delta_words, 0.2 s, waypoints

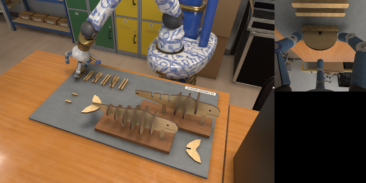R -313 629 879, -43 89 17, -72 -22 -66, 89, tips 0 -54 147, 45 27 147, -44 26 147. Base. Camera 686, 0 67 74, 100 1 0

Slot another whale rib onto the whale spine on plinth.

R up 1 tipleft 1 close 19t500505500i490494500m496502500 B500500500
